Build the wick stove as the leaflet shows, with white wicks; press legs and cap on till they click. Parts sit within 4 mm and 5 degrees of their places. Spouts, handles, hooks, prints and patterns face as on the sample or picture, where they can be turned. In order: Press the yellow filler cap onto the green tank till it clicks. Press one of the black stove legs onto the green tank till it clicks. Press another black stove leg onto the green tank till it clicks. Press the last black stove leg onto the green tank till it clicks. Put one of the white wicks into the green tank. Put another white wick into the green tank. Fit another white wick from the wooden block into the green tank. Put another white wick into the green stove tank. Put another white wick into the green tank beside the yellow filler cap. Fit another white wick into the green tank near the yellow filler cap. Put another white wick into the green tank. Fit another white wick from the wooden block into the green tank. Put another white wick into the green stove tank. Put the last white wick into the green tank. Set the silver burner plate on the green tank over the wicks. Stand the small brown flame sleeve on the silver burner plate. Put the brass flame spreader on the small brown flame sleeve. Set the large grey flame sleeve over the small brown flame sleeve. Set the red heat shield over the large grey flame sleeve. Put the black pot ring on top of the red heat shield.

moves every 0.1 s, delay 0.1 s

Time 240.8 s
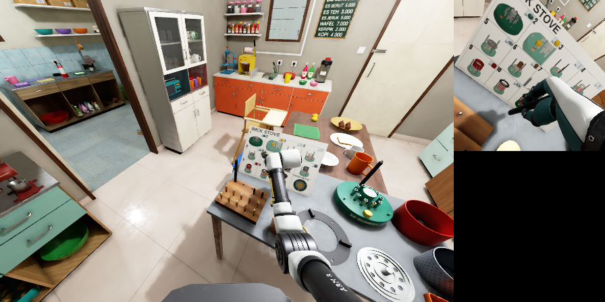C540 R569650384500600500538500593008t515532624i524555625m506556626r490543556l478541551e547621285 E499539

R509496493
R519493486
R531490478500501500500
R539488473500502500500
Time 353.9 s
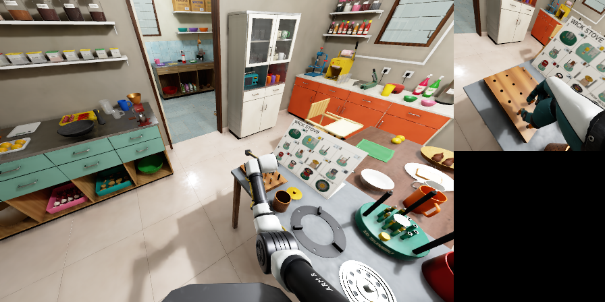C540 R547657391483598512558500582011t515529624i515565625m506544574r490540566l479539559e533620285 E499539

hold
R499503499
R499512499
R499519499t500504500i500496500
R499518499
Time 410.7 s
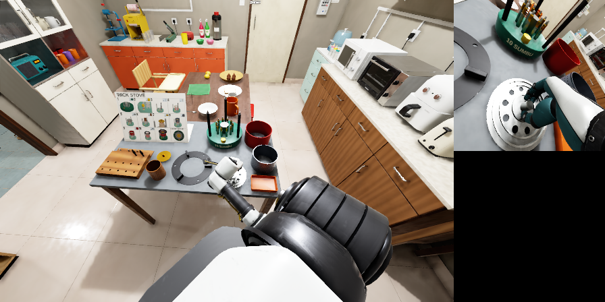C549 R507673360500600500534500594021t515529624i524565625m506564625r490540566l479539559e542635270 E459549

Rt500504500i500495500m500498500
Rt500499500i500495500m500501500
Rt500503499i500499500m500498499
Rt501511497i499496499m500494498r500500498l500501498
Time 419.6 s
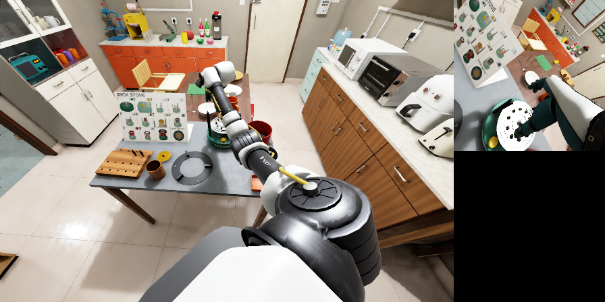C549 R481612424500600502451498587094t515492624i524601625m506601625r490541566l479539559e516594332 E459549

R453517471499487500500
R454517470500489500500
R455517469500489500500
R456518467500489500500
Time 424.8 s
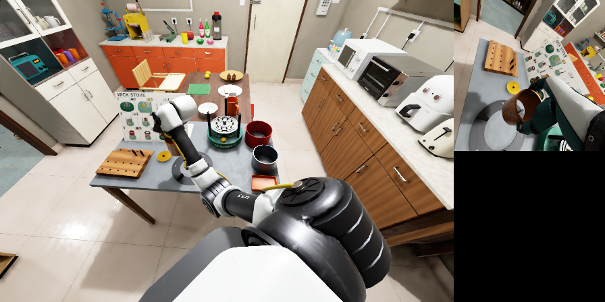C549 R445620372499600500421499561069t515504624i524589625m506588625r490542556l478542552e494617300 E459549

R548483524500511499500
R545482527500511499500
R542481531500511500500
R539481535500511500500
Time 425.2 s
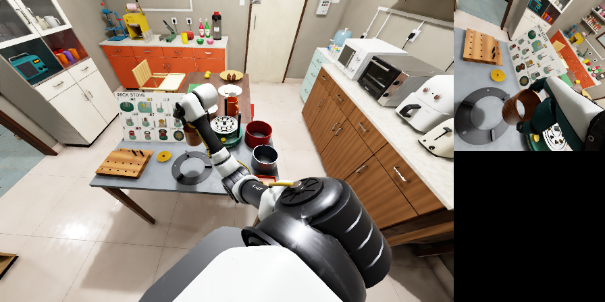C549 R464614382500600500431500573069t515504624i524589625m506588625r490542556l478542552e511617311 E459549

R537481538500511500500
R534482540500511500500
R531482543500511500500
R528483546501511500500
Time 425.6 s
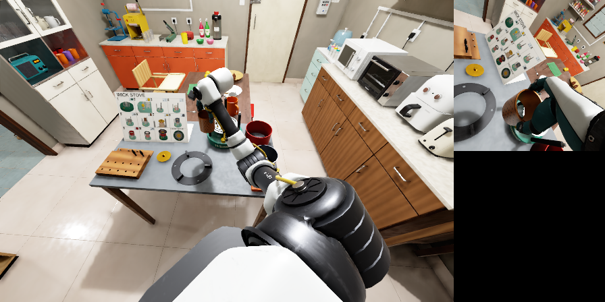C549 R479607398500600500444500583069t515504624i524589625m506588625r490542556l478542552e524609323 E459549

R526483547501512500500
R524486545501514499500
R523492543501515499500
R521503539501513499500
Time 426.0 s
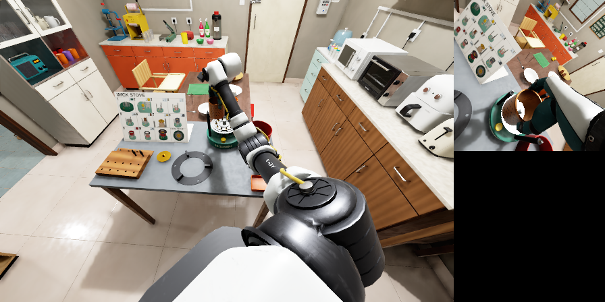C549 R490602418500600499459500591069t515504624i524589625m506588625r490542556l478542552e524597332 E459549

R519515535501509500500
R514528527501505500500
R510537518501503499500
R505539509501503499500
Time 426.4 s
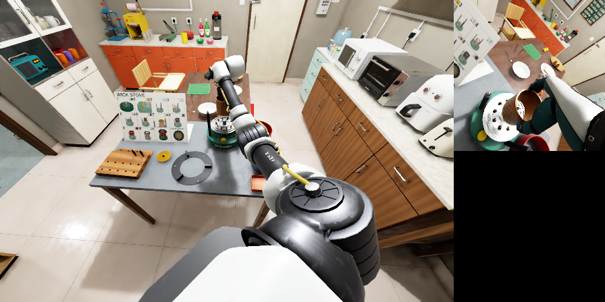C549 R497610432499600499470500596069t515504624i524589625m506588625r490542556l478542552e522590336 E459549

R501533502
R499521498501501500500
R499509497
hold
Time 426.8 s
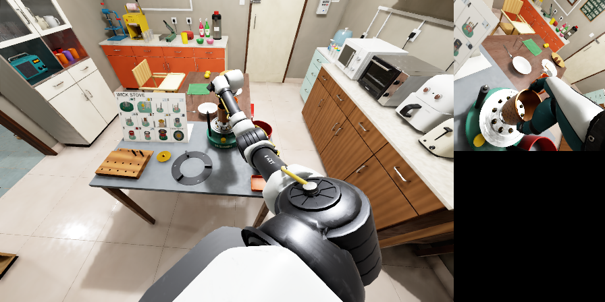C549 R498622433500600500473500596069t515504624i524589625m506588625r490542556l478542552e522593334 E459549

hold
R500506498
R500515498500500499500
R500519498
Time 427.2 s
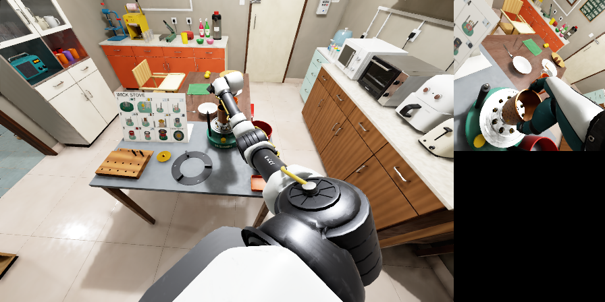C549 R498625433500600500473500596069t515504624i524589625m506588625r490542556l478542552e522593334 E459549

R500515499
R500512498
R500508498
R500504498
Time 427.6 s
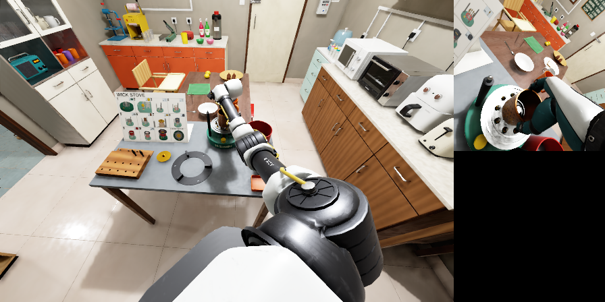C549 R498632433501600500473500596069t515504624i524589625m506588625r490542556l478542552e522595332 E459549

R500500498
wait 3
R500499498t500508500i500496500m500496500
R500498498t500501500i500500501m500500501
Rt500498500i500502500m500502500
Rt500496500i500504500m500504500
Rt500491500i500509499m500509499r500499502l500499501
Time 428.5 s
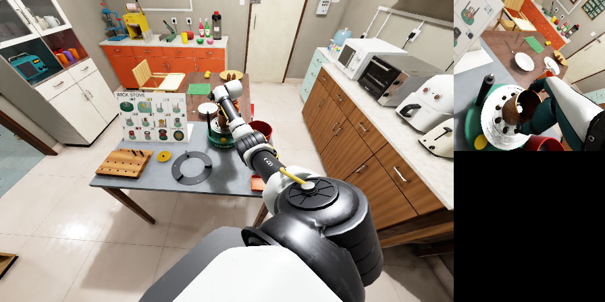C549 R498632433501600500473500596072t515503624i524590626m506590625r490542556l478542552e522595333 E459549

Ri500508500m500508500r501497503l501498503
Rt500496500r500499506l500499503
Ri500501500l501499505
Rr500500504
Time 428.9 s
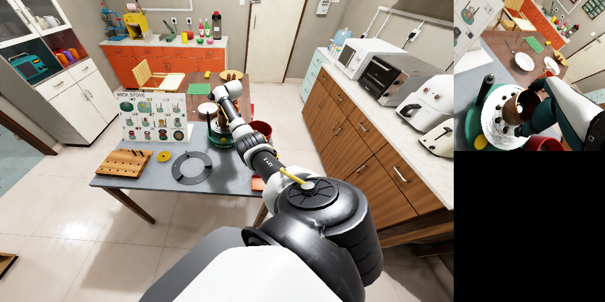C549 R498633433501600500473500596089t515494624i524599625m506598625r490540559l478540554e522596332 E459549

R500492498r500500502l501499504
R500482498500499500500r500500502
R498469498500498500500r500500502
R495459496500497500500r500500502l500500501
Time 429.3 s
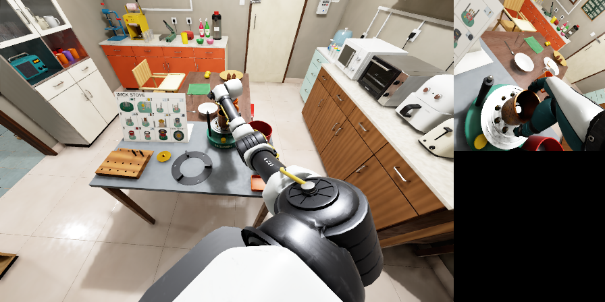C549 R498630433501600500473500596089t515495624i524598625m506598625r490540564l479539559e522595333 E459549

R487458492500497500500t500512500i500487500m500488500r500500502
R477465487500496500500
R466480483500492500500t500511500i500488500m500488500
R460495481500487500500t500510500i500488500m500488500
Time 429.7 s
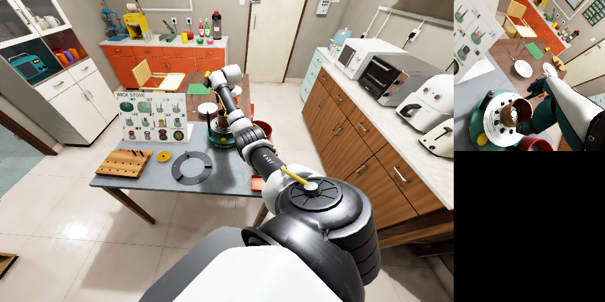C549 R493615431501600500468500595070t515504625i524588625m506590625r490540566l479539559e519592334 E459549

R458508480500484500500t500511500i500487500m500488500
R456515479500486500500t500510500i500488500m500488500
R455519477500488501500t500510500i500495500m500489500
R453521475500489501500t500509500i500495500m500495500
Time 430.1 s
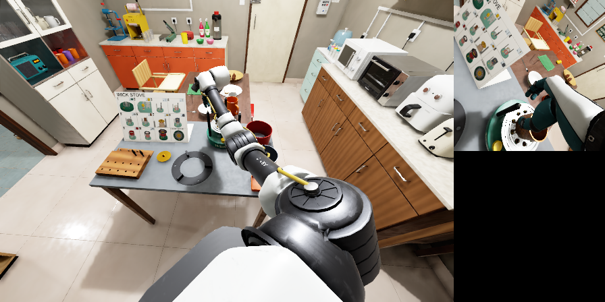C549 R477617424501600500451500587044t515516625i524574625m506576625r490540566l479539560e512594331 E459549

R455520474500489500500t500499500i500499500m500499500
R455520473500489500500t501503499i500495499m500497499r500500499l500500499
R458520472500489500500t500503500i500498500m500498500r500501500l501500500
R458521470500489501500t500507499m500498500r500500499
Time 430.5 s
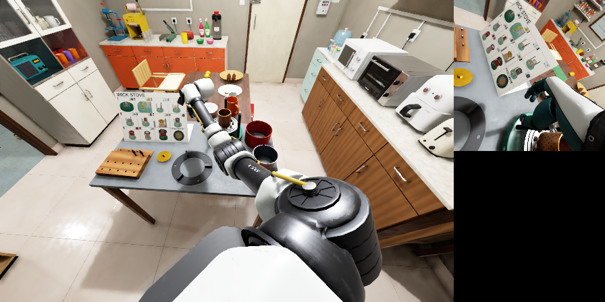C549 R458626414501600500438500578035t515520625i524570625m506570625r490540566l479539559e503599325 E459549

R460520468500489500500t501511498i499497499m500497499r500500497l500500498
R461521466500489500500t500502500i500499500m500499500r500499500l499500500
R462520464500489500500t500498500i500500501m500501500r500500501l500500501
R463520463500490501500t499495501i500502501m500502501
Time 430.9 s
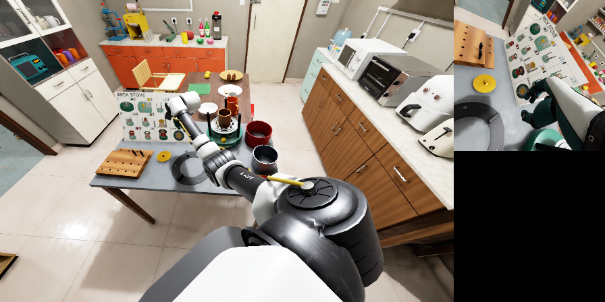C549 R441635402500600500426500567022t516530623i523567625m506567624r490540564l479539558e495603318 E459549

R464520462500490501500
R466520462500489500500
R466520461500489500500
R466520461500489500500
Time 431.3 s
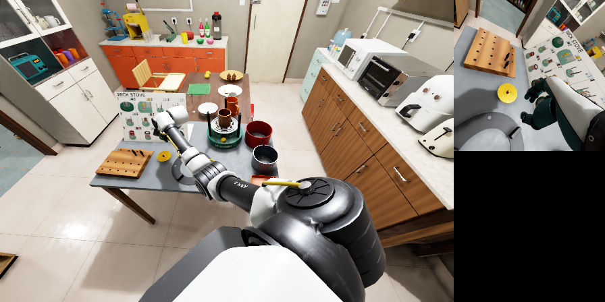C549 R426644388500600500417500555028t515525624i523569626m506569625r490540566l479539560e488607309 E459549

R470520465500490500500
R476522472500492500500
R484523481500495500500
R491523489
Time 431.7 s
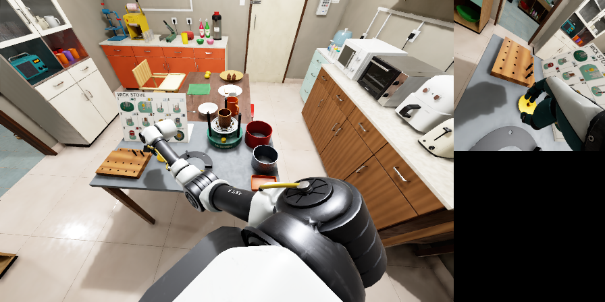C549 R414654374500600500410500543029t515525624i523569626m506569625r490540566l479539560e483608301 E459549

R497517496
R500508498
hold
hold
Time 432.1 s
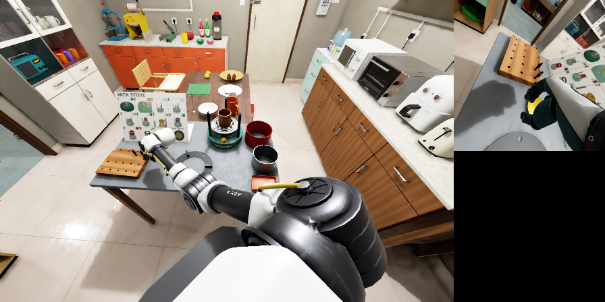C549 R411661371500600500409500541029t515525624i523569626m506569625r490540566l479539560e482608300 E459549

hold
B500501499
B505507493
B513517481
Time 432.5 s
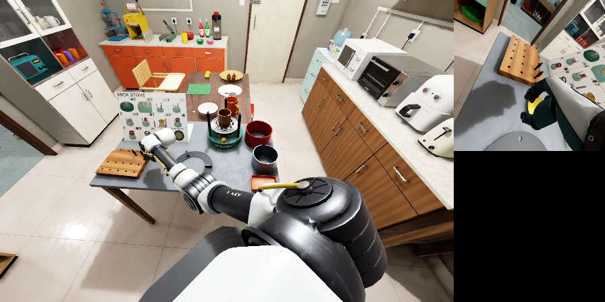C549 R411661371500600500409500542029t515525624i523569626m506569625r490540566l479539560e482608300 E459549

B522529468
B530539458
B535545452
B535546451
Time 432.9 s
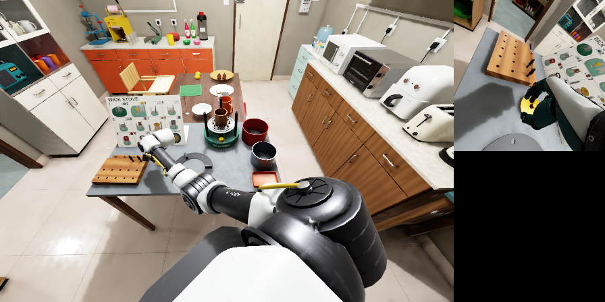C549 R410661371500600500409500541029t515525624i523569626m506569625r490540566l479539560e481608300 E459549

B533543454
B529536460
B521527470
B512515482
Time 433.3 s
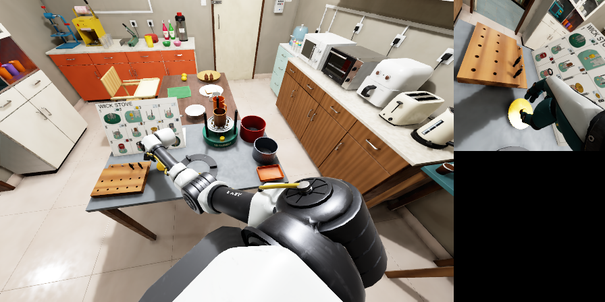C549 R412662372501600500409500542029t515525624i523569626m506569625r490540566l479539560e485608301 E459549

hold
hold
hold
hold
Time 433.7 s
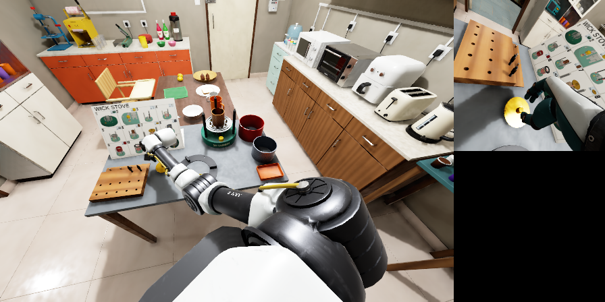C549 R412661371500600500409500542029t515525624i523569626m506569625r490540566l479539560e482609300 E459549

hold
hold
hold
hold
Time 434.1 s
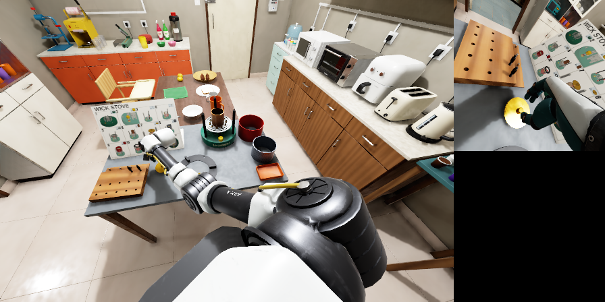C549 R411661371500600500409500542029t515525624i523569626m506569625r490540566l479539560e482608300 E459549

hold
R501503500
R502508502
R502510503
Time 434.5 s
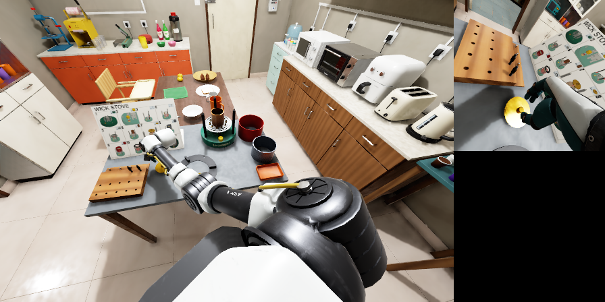C549 R411663372500600500409500542029t515525624i523569626m506569625r490540566l479539560e482608300 E459549

R502509503
R502505501
hold
R500498498
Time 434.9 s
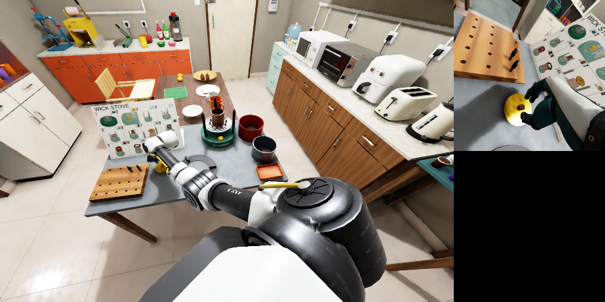C549 R412666373500600500409500542029t515525624i523569626m506569625r490540566l479539560e482607302 E459549

hold
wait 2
R499505499500501500500
R499511498t500505500i500495500m500495500
R499514498
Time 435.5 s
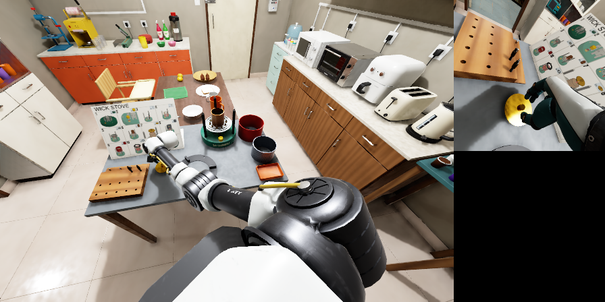C549 R412667373500600500409500542029t515525624i523569626m506569625r490540566l479539560e482607302 E459549

R499510498t500505500i500494500m500495500
R500505499t500504500i500494500m500495500
Rt500503500i500494500m500495500
Rt500503500i500494500m500495500
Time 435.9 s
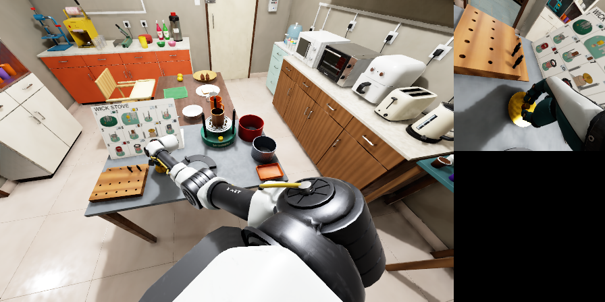C549 R412672373500600500409500542017t515531624i523562626m506563626r490540566l479539560e481606303 E459549

Rt500504500i500494500m500494500
Rt500499500i500499500m500495500
Rt500499500m500494500
R500499498t500505499i500496499m500499499
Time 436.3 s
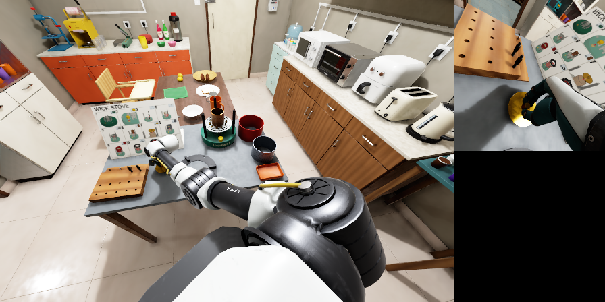C549 R412672373500600500409500542010t515532625i524557626m506557626r490540566l479539560e481606303 E459549

Rt501511497i499494498m500498498r500500498l500500498
Rt501510497m500500498r500500497
Rt501509497m500497498l501500497
Rr500500497
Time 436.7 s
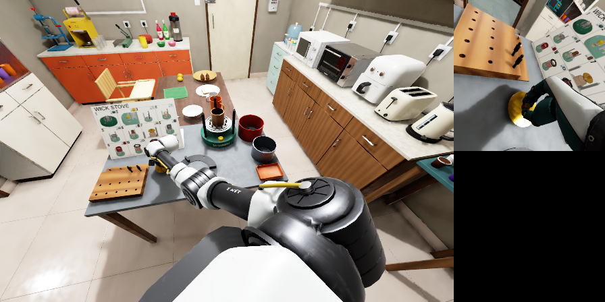C549 R412672373500600500409500542009t515533624i524556626m506556625r490540564l479539558e481606303 E459549

R500492499r500500497l501501497
R500481499501501500500t501509498
R500468499501502500500i499494498r500500497l500500498
R501457498500503500500r500500497l500500498
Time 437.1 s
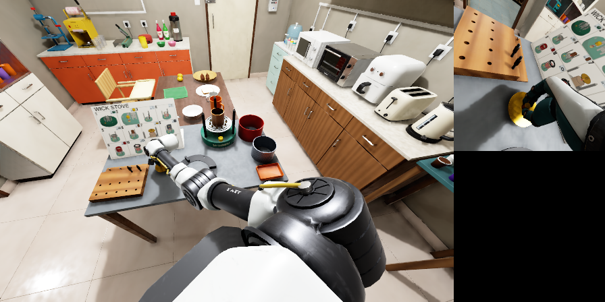C549 R412669373500600500410500543009t515533624i524556626m507556625r490540561l479540555e482607302 E459549

R503451500500503500500t502510497m499496498l500500498
R505450502500503500500t502512497i498493498m499495498r500501498l500501498
R509452504500503500500l500501498
R514453506500503500500i498492497r500501498
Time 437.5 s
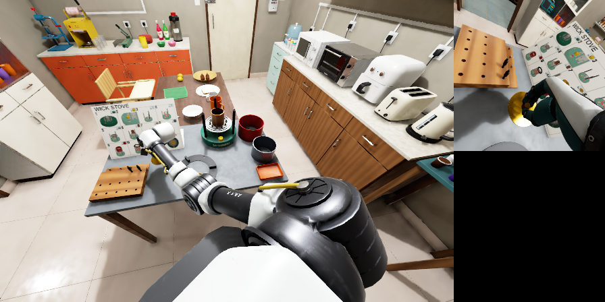C549 R413652373500600501411499546008t515534624i524557626m506556625r490540558l479540553e482609300 E459549

R521456509500504500500r499501499l500501499
R527458513500507500500r499501499
R533462516499509499500
R538466519499511499500
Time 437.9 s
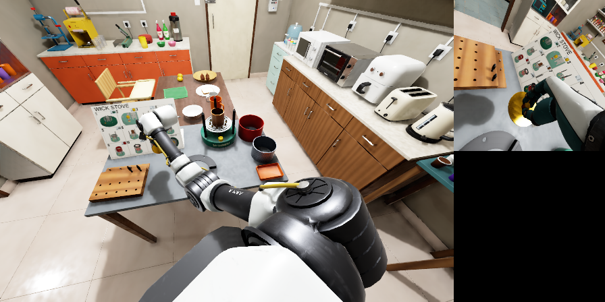C549 R421634377499600501415499552007t515534624i524556626m506555625r490541557l478541551e484608303 E459549

R543470522500511500500r500502499
R545475523500511500500
R545476524500510500500
R545476527500510500500
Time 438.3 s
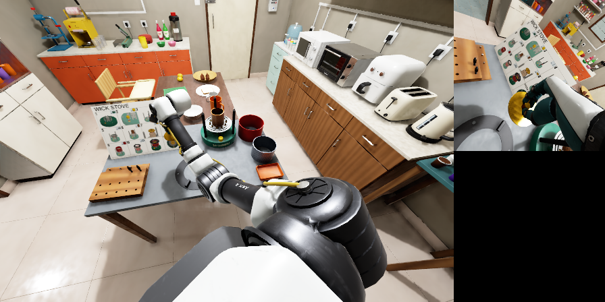C549 R438622386500600500424499565007t515534624i524556626m506555625r490543556l478542551e492609310 E459549

R544476530500510500500
R541477531500510499500
R539476533500510499500m500497499
R538476535500509500500
